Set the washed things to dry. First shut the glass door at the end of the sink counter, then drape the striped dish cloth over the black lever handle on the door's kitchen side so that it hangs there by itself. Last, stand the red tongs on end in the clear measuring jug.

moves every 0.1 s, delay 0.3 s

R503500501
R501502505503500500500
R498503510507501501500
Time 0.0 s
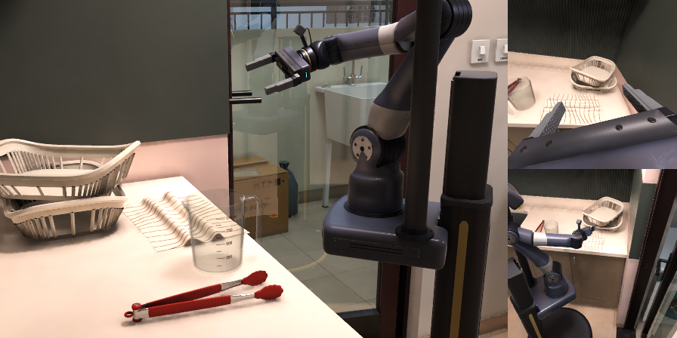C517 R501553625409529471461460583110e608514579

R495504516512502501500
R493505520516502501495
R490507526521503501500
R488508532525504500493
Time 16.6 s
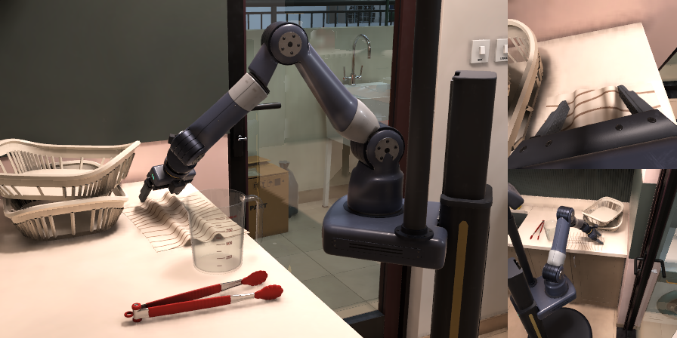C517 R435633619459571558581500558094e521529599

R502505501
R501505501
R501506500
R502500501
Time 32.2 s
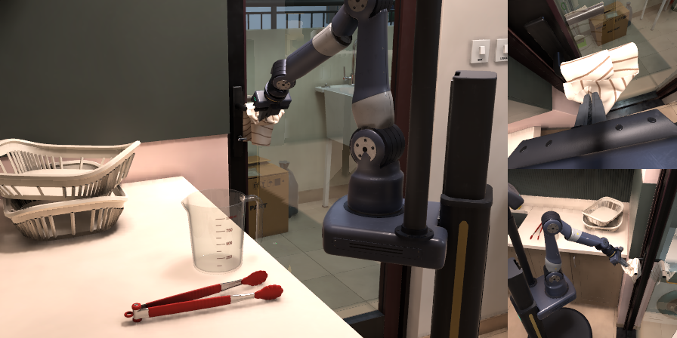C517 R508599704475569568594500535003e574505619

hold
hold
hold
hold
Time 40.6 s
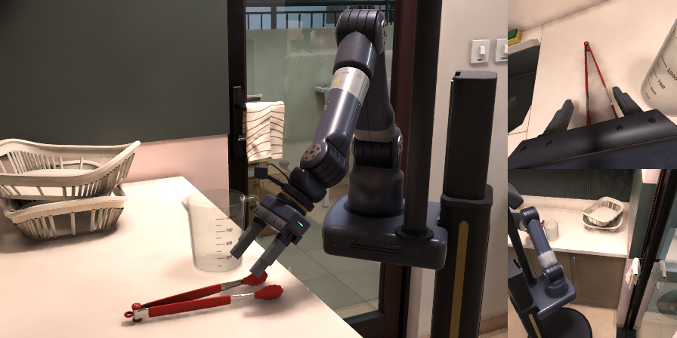C517 R491624485436571470458501591076e558524561

R493517496
R494520497500500500460
R497521499500500499460
R501521502499500497460
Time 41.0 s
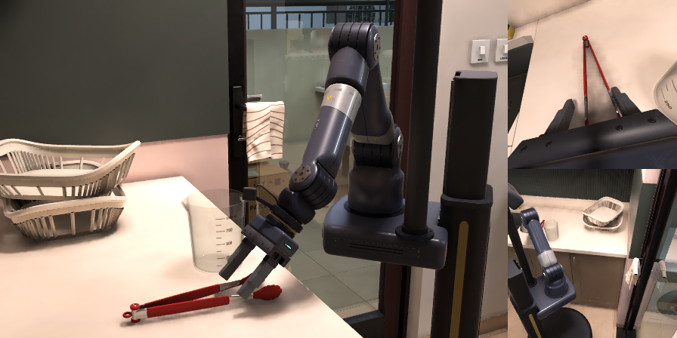C517 R486630482435570471458500591072e554529556

R503520501498500495460
R504520498498500495460
R503520499499500495464
hold
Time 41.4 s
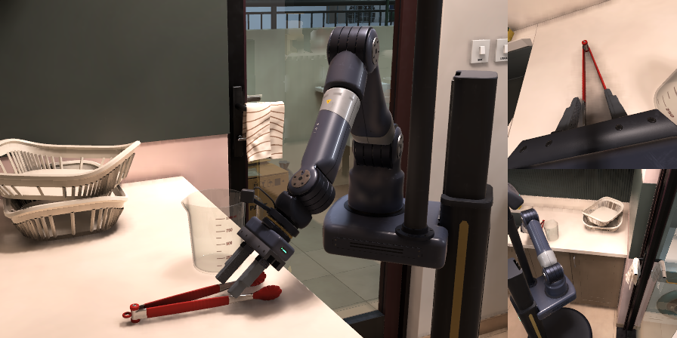C517 R484630482433568471459498591036e553530555

R503520500
hold
hold
R503520501500499496500
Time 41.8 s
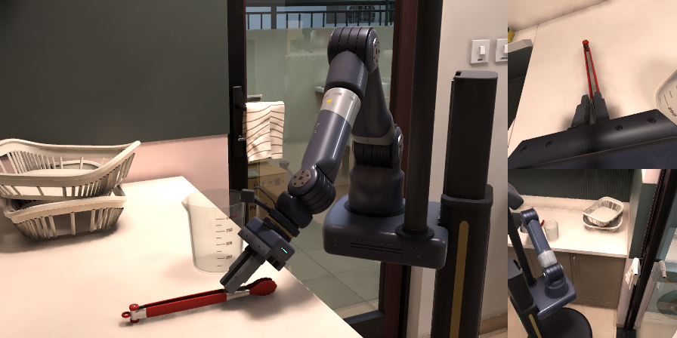C517 R484630481433568471459499591003e554530555

hold
hold
R503513502
R503505502501499496540
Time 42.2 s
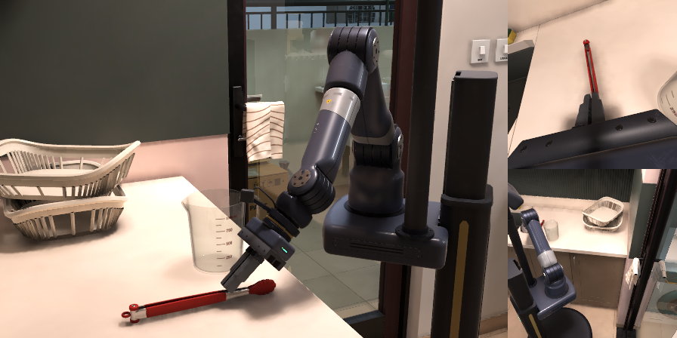C517 R484630481433568470459499591002e554530555

R503498502500499497540
R503492502500500498540
R503492502500500499540
R503496502500500499540
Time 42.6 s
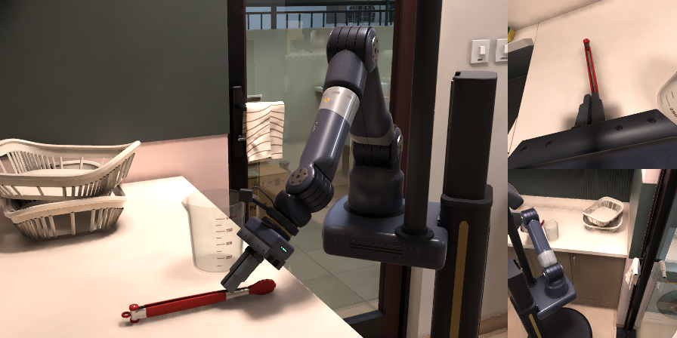C517 R484629481435570470458500591017e554529556

R502500501500500499540
R502500501499500500540
R502501501499500500540
R502500501500500500532
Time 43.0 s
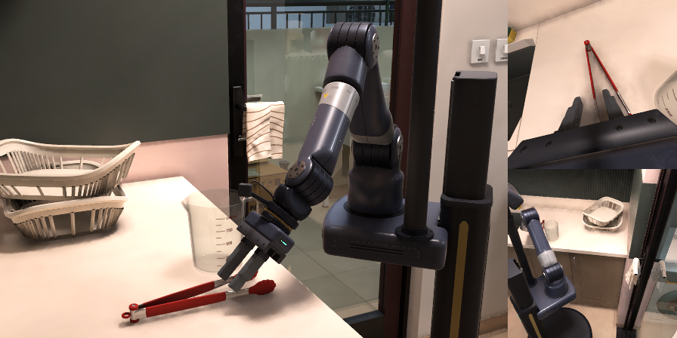C517 R485627481436571471459500591049e554528557

hold
hold
hold
R497503506500499501509
